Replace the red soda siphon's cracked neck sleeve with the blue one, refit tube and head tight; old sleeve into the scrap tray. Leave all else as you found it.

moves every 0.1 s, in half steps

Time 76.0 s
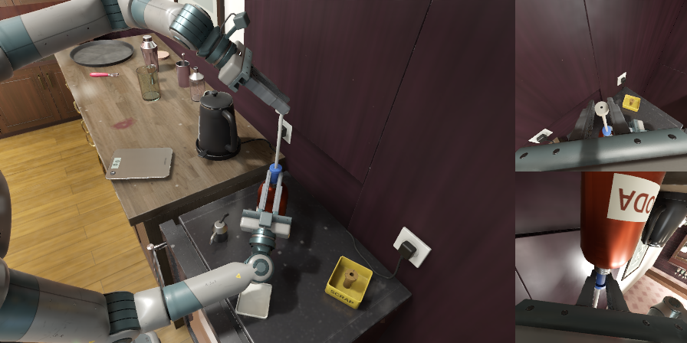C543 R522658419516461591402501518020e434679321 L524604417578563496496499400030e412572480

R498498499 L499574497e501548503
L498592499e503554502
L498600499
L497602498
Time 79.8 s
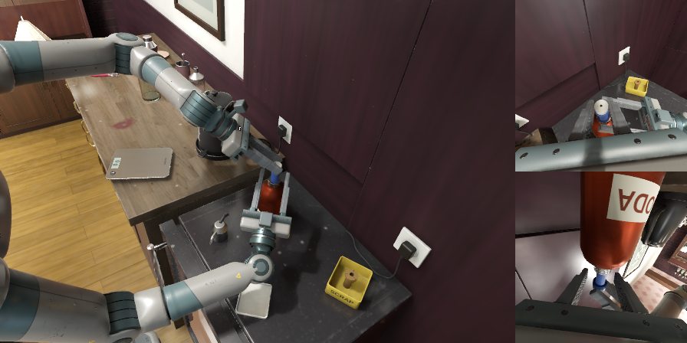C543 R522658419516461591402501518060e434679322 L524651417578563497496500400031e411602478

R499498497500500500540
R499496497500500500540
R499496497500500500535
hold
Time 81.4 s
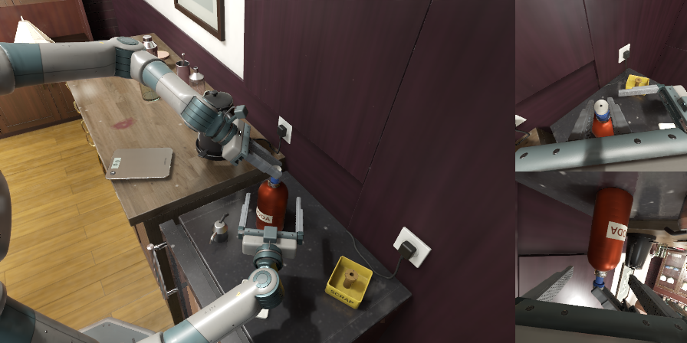C543 R521670404508503600400503508128e441682295 L525656417578563497496500400031e411605478

R502530480454490504500 L498530499
R502530480454490504500 L498522499
R502530480455490502500 L497518498
R502530480457492503500 L497512498e502506497
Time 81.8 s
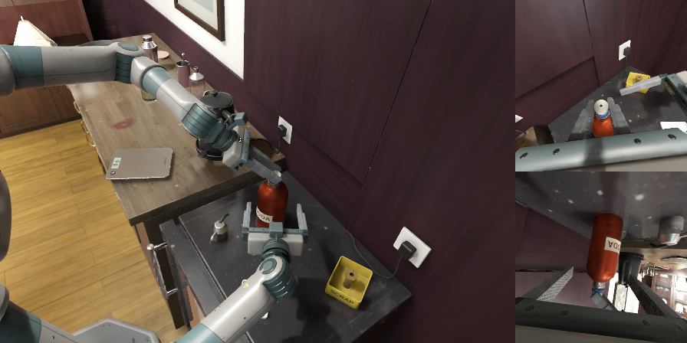C543 R522676401502530596400502502128e453677287 L525661417578563497496500400031e410608477

R502528480457492503500 L498506499e500500500
R501524482461492503500 Le503496499
R502516485471494502500
R501512489481496501500
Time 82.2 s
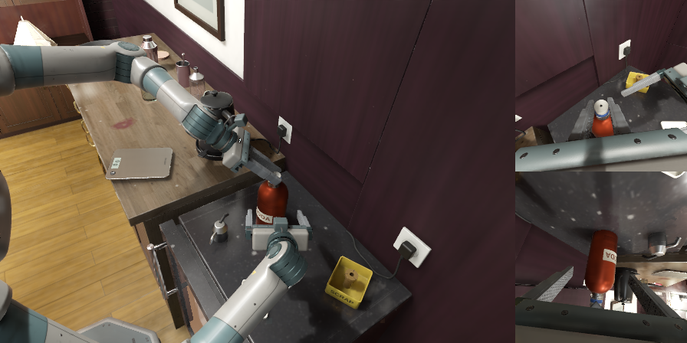C543 R522680398498549587400500498128e462672285 L525661417578563497496500400031e410608477

R499506495
hold
hold
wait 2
L498500499500500500540
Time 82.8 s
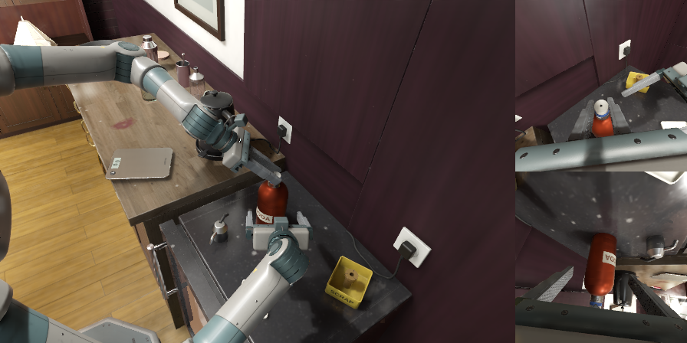C543 R522681398498551586400500497128e464671285 L525661417578563497496500400031e410608477

L498500499500500500540
L498500499500500500540
hold
hold
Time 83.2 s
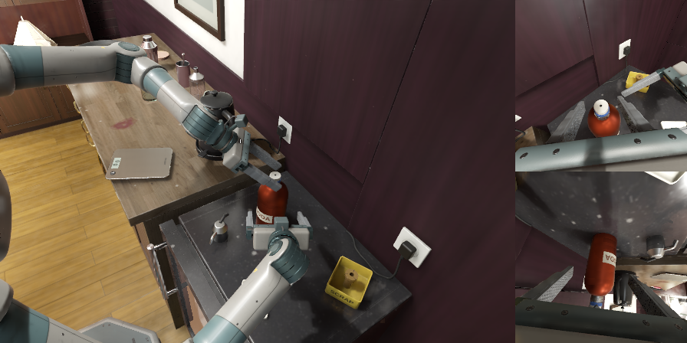C543 R522681398498551586400500497128e464671285 L525661417578563497496500400076e411608477

hold
L496494500
L491478499
L482456499
R498502508 L464436495497496505500
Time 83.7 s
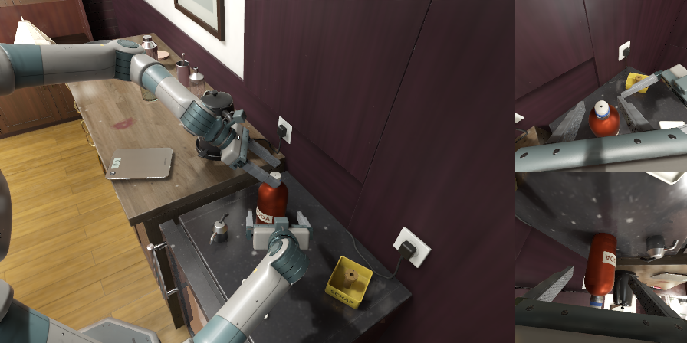C543 R522681398498551586400500497128e464671285 L524658417578563497496500400076e410607478

R497508517 L443430491495490513500e501444514
R496516532 L428450484492482523500e510448506
R497522542 L420480479489476531500e519460495
R495528553 L415504475489472535500e527474485
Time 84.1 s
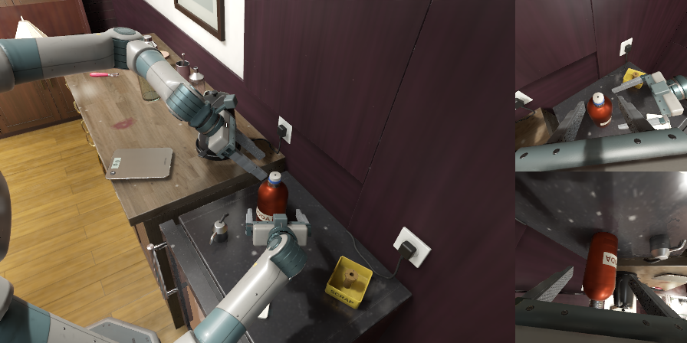C543 R522683403498551586400500497128e463671289 L513650415570571501505496400076e411599479

R496532555 L416512473488470537500
R495530553 L418520474487470539500
R496526546 L421524473487470539500
R496524544 L424536475487472539500
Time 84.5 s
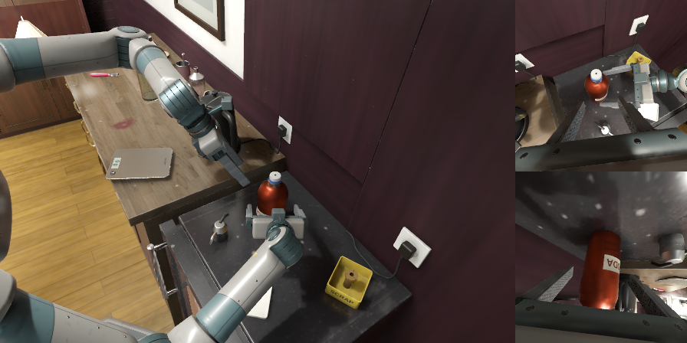C543 R522689412497551586400500497128e463671296 L499653411553585506524491403076e415597477

R497524542 L432548475488472537500
R497522542 L441568478488472537500
R496522539 L451586481488470537500e521538471
R497518533 L461606484487470539500
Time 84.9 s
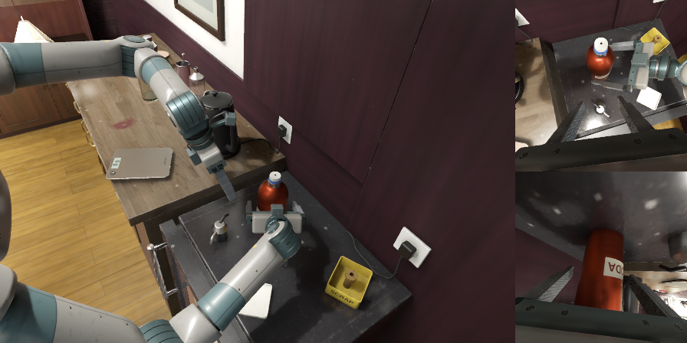C543 R522693420497551586400500497128e463671302 L488666407529595506544492411076e418601472

R495514525 L468618488488470537500
R497508514 L473624487488472537500
L476618489490474533500
L481596489491480527500
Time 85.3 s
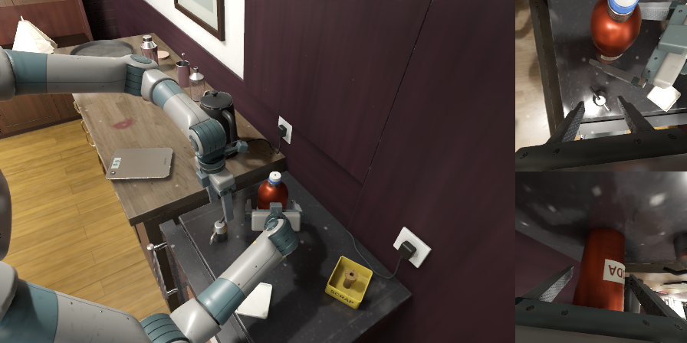C543 R522695423498551586400500497128e462670305 L484687405507600502560498420076e421612466

L484570491494484519500
R498496499 L490538494
hold
hold
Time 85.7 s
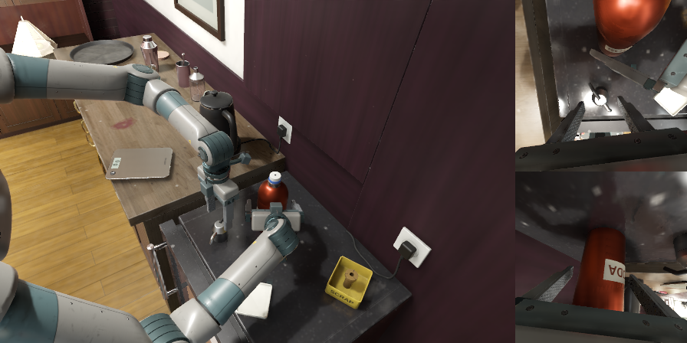C543 R522695423498551586400500497128e462670305 L483694404500600500564500423076e421618463

hold
R498498499500500500460 L497514501
R498498499500500500460 L496530502
R498498499500500500460 L496556502
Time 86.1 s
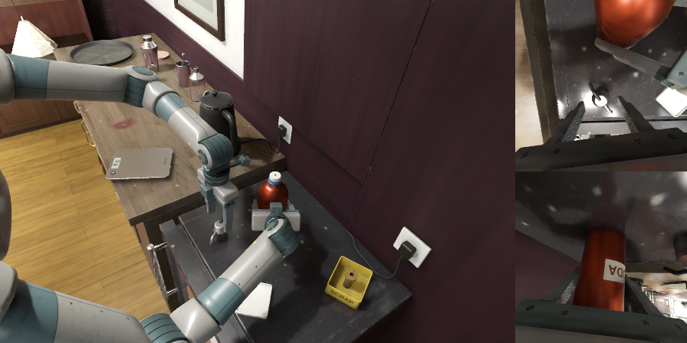C543 R522695423498551586400500497090e462670305 L482697405500600500564500423076e421619462

R498498499500500500490 L499570502
R498498499500500500490 L497576501
R498498499500500500490 L498570499
L498554499
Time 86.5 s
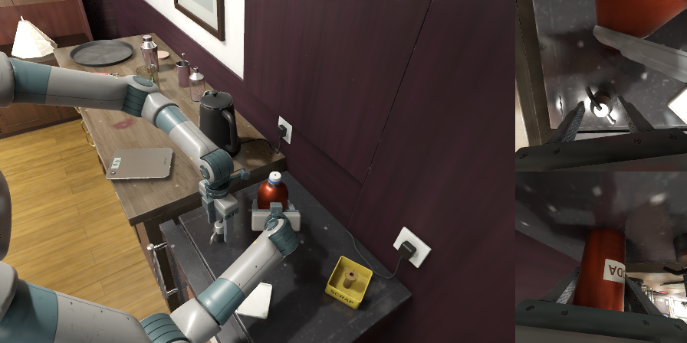C543 R522695423497551586400500497090e463670305 L482709405500600500564500423076e420625460

L498540499
L497522501
hold
hold
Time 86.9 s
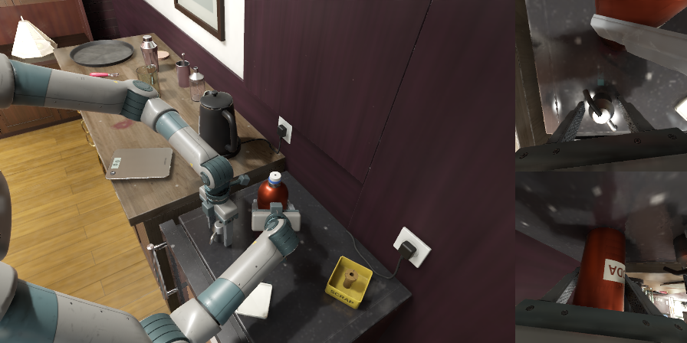C543 R522695423498551586400500497090e463670305 L482714405500600500564500423076e419628459

hold
L498498499500500500460
L498498499500500500460
L498498499500500500460
L498498499500500500490
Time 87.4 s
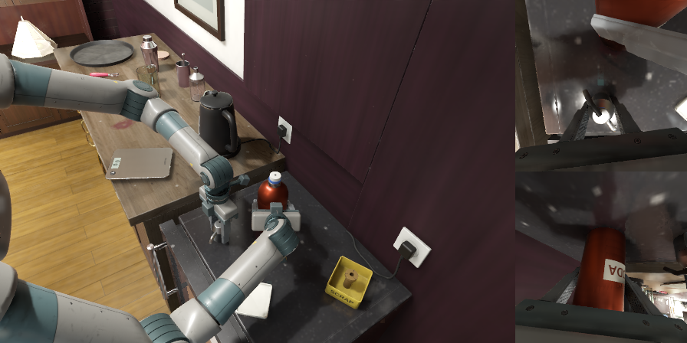C543 R522695423498551586400500497090e463670305 L482714405500600500564500423049e419628459

L498496499500500500490
L498480499500500500490
L500458500500498500500
L502430501500488500500e510464515
L502408501500476500500e511456518
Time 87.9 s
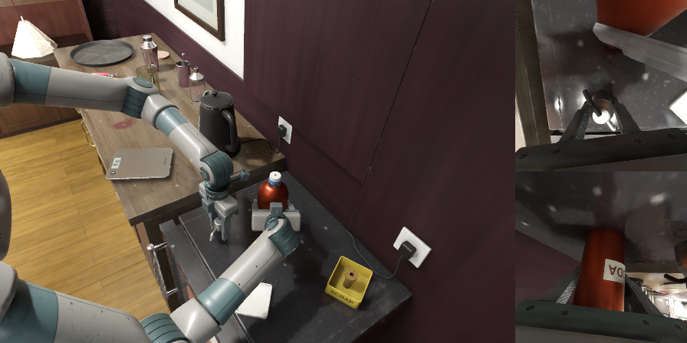C543 R522695423497551586400500497090e463670305 L483709405500600500565500424049e419626460

L504392500500466500500e513452517
L506386501499460502500e513452514
L506384501499456502500e515452511
L508382502499456502500e516448509
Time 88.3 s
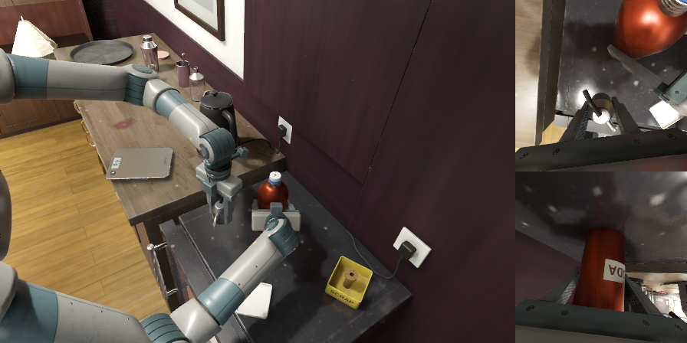C543 R522695423497551586400500497090e463670305 L484693405500600500578500438049e421617463

L505382503500456500500
L505382503500456500500
L507384504502454501500
L511388504502454501500
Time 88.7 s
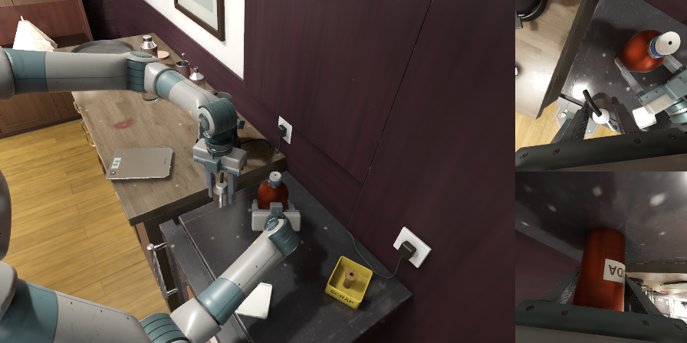C543 R522695423498551586400500497090e463670305 L485670406501600500593499465049e424608465

L518396505500456500500
L526408508500456500500
L537422512500456500500e526446487
L549434514500456500500e527436485
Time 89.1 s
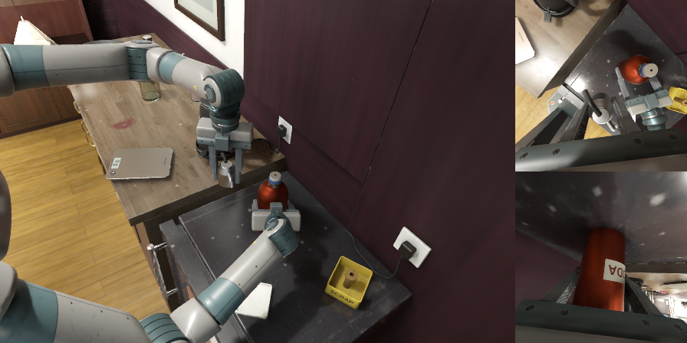C543 R522695423498551586400500497090e462670305 L489655407500600500599500487049e427599464

L563452520500454500500e532440477
L574464524500454500500
L583478529500454500500
L591488531501456498500
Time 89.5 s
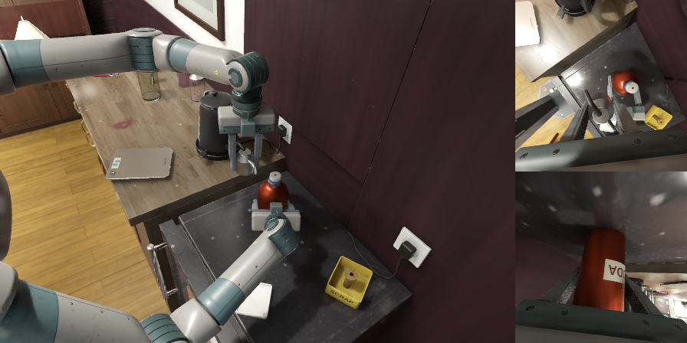C543 R522695423498551586400500497090e463671305 L502647411499600500598501518049e433590459

L592498532501458498500
L589500530502460497500
L573502526502468497500
L552500518502476497500
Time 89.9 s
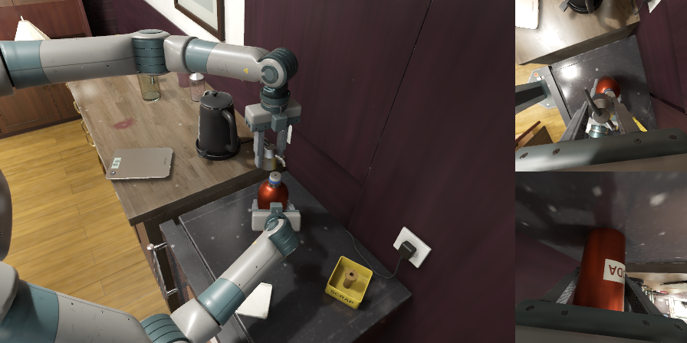C543 R522695423498551586400500497090e463671305 L518647416499600500591501541049e439588450

L528500511
hold
hold
hold
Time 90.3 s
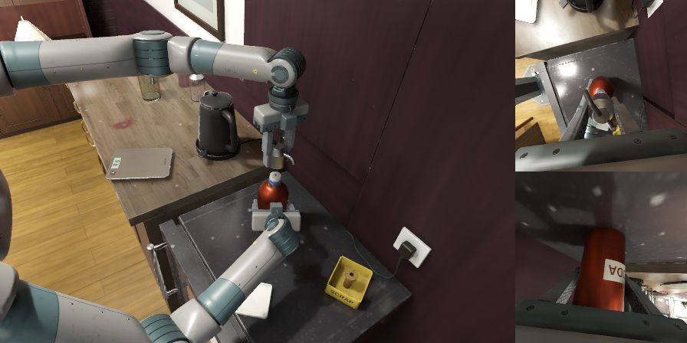C543 R522695423497551586400500497090e463671305 L522647418500600500589500546049e441587447

hold
L498504499500494500500
L498512499500486500500
L498524499500476500500
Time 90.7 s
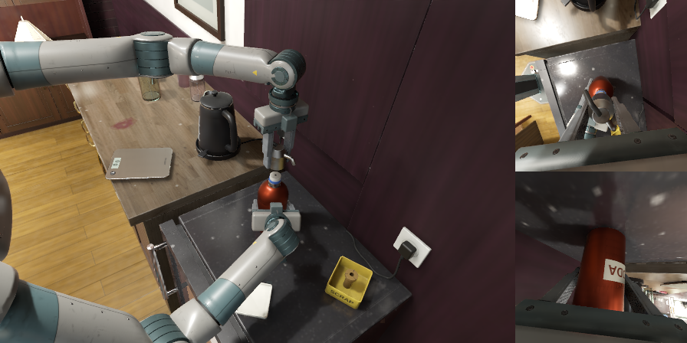C543 R522695423498551586400500497090e463671305 L522648418500600500586500551049e441588446

L497534498500468500500
L497544498500462500500
L497546498500462500500
L497544498500464500500
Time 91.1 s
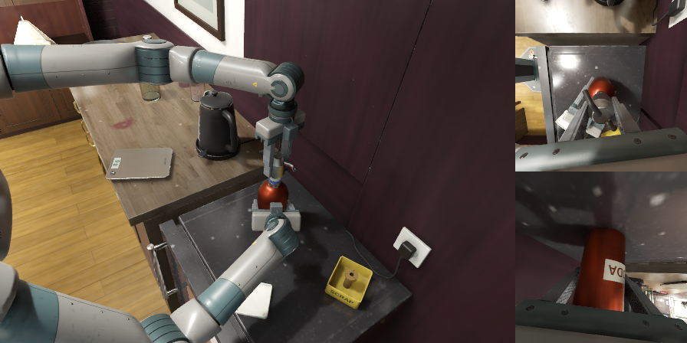C543 R522695423498551586400500497090e463671305 L522656418500600500573500568049e441592446

L498538499500468500500
L497530501500474500500
L496524500500478500500
L496520500
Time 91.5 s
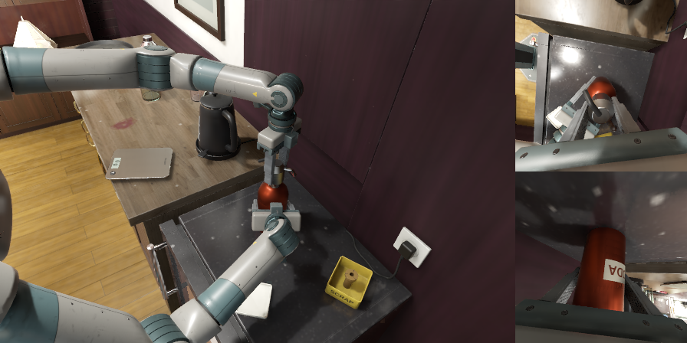C543 R522695423498551586400500497090e463671305 L522662418500600500562500579049e441596445

L497514501
L497508501
hold
hold
hold
